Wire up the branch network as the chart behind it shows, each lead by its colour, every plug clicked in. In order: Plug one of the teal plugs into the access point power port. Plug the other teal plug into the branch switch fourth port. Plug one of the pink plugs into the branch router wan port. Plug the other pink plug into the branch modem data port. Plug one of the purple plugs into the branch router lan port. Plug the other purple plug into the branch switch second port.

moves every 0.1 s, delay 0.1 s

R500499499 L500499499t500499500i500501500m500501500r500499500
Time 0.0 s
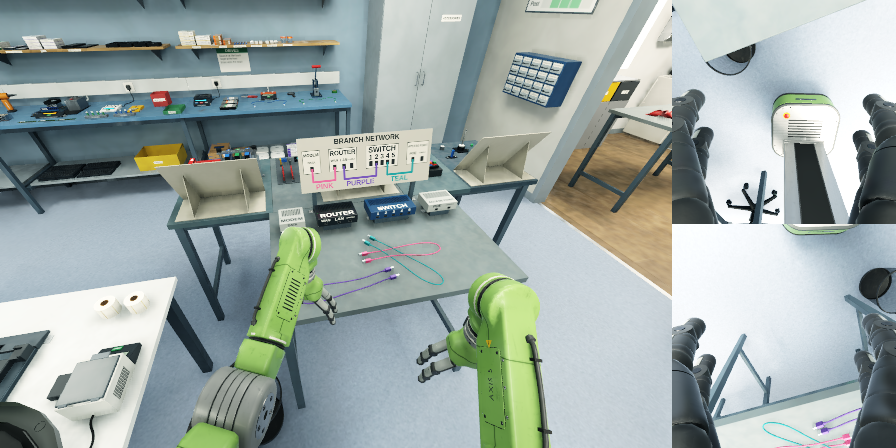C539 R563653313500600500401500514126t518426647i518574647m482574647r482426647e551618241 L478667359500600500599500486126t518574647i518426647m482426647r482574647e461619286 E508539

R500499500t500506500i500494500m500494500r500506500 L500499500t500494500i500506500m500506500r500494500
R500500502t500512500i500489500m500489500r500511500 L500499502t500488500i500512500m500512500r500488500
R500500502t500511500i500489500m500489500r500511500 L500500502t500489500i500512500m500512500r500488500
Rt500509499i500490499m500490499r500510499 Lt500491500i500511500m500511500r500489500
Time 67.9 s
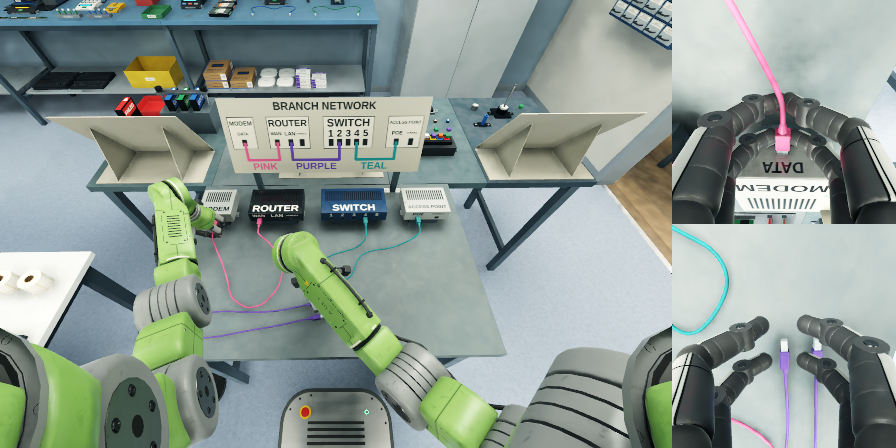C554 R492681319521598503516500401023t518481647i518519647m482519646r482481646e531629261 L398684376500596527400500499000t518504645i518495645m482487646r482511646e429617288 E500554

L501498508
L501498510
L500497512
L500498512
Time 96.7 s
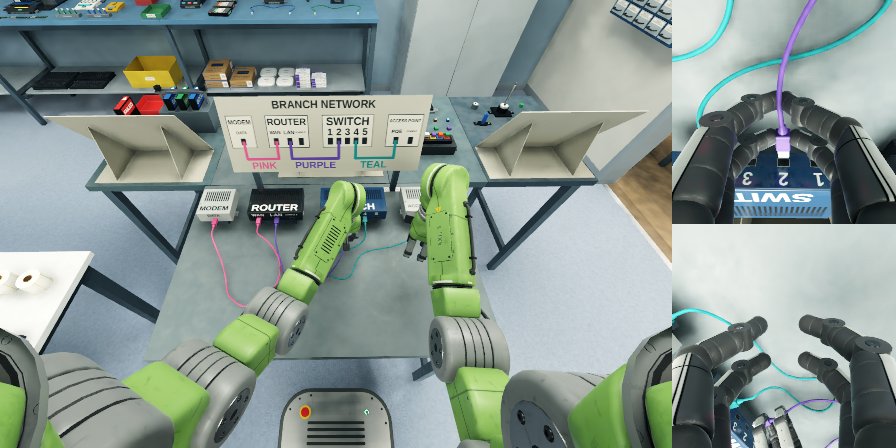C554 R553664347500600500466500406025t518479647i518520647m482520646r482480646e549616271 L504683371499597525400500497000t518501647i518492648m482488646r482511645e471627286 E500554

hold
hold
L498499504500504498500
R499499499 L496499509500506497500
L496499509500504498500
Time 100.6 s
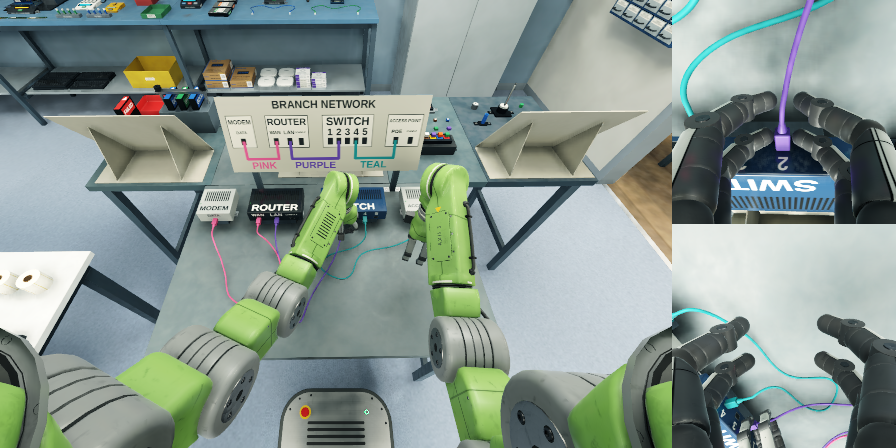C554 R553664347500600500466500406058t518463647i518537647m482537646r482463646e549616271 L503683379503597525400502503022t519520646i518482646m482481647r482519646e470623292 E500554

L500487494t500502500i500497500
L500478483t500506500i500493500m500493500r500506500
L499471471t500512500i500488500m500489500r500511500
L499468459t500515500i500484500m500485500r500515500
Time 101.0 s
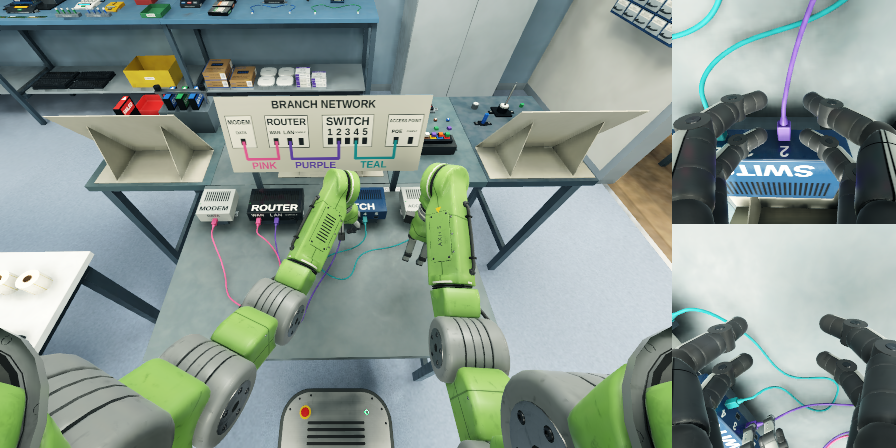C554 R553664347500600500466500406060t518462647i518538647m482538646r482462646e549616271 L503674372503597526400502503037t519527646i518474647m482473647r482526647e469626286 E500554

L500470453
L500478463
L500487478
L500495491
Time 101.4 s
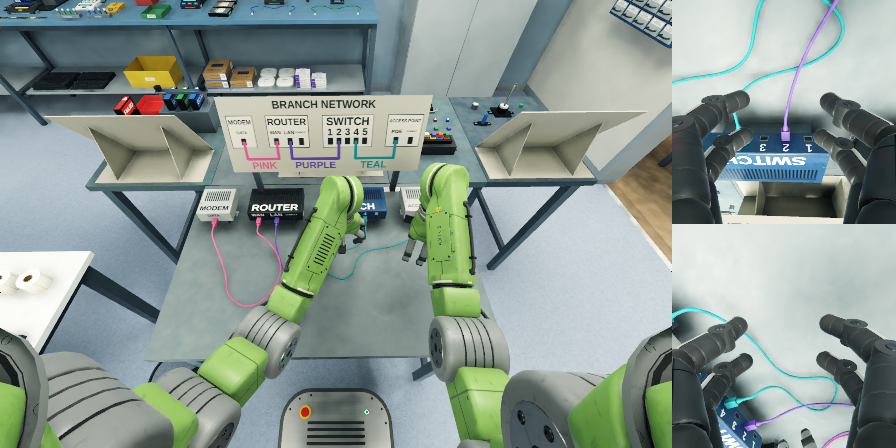C554 R553664348500600500466500406060t518462647i518538647m482538646r482462646e549616272 L503664358503596526400503503059t519538646i518463647m482463647r482537647e467629277 E500554

L500499497
hold
hold
hold
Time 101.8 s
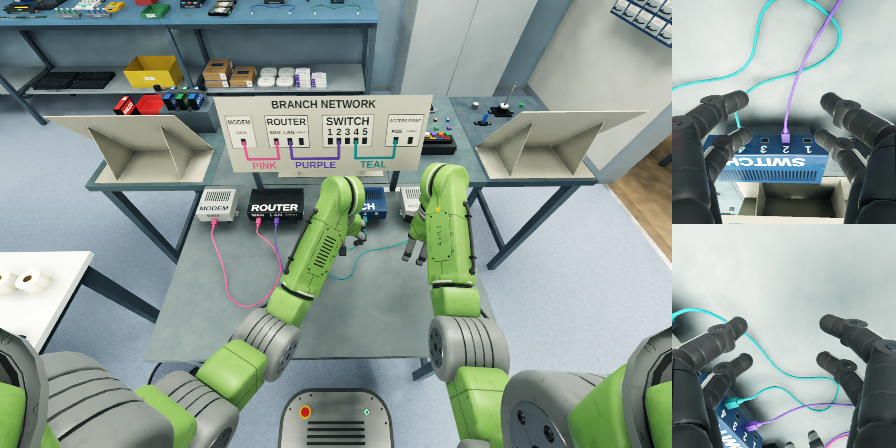C554 R553664347500600500466500406060t518462647i518538647m482538646r482462646e549616271 L503664356503597525400502503059t519538646i518462647m482463647r482537647e467629276 E500554

hold
R499499498 L499499499
R499499498 L499499499
hold
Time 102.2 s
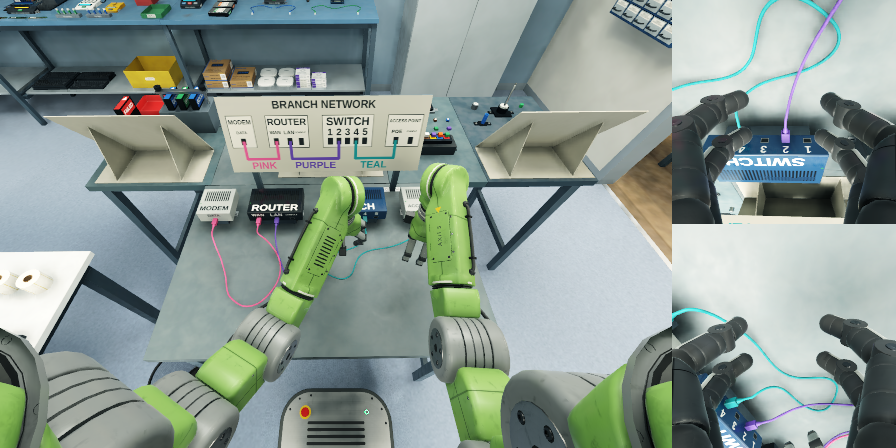C554 R553664347500600500466500406060t518462647i518538647m482538646r482462646e549616271 L503664356503597525400502503059t519538646i518462647m482463647r482537647e467629276 E500554

hold
hold
hold
hold
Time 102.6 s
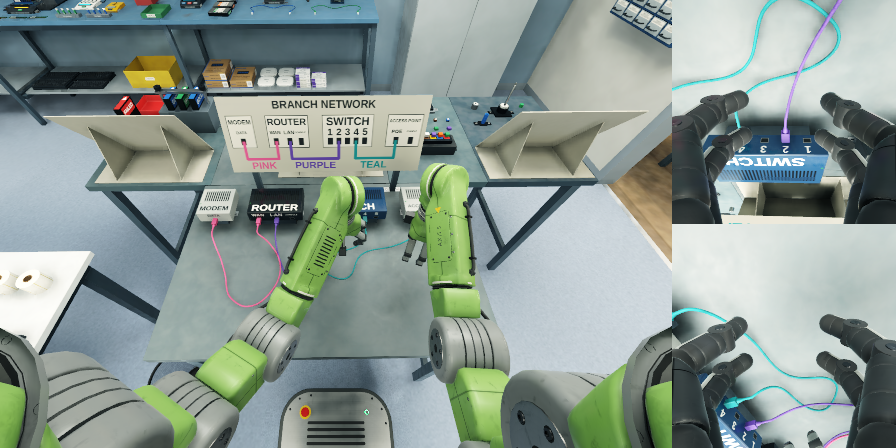C554 R553664347500600500466500406060t518462647i518538647m482538646r482462646e549616271 L503664356503597525400502503059t519538646i518462647m482463647r482537647e467629276 E500554

hold
hold
hold
hold
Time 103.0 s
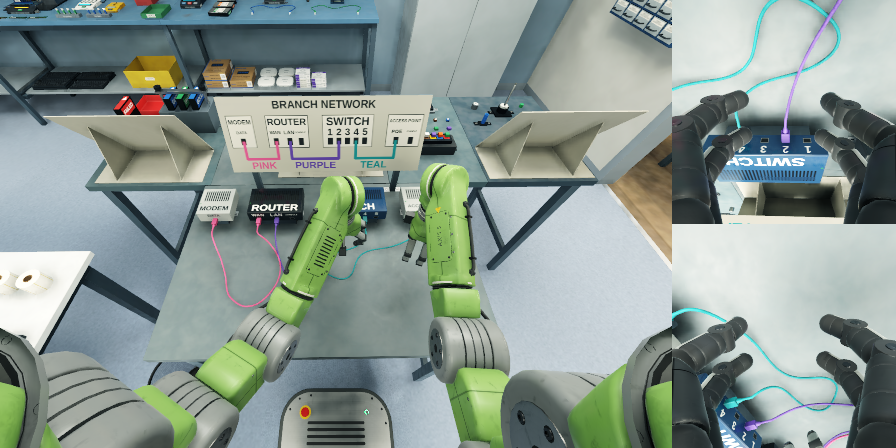C554 R553664347500600500466500406060t518462647i518538647m482538646r482462646e549616271 L503664356503597525400502503059t519538646i518462647m482463647r482537647e467629276 E500554

done
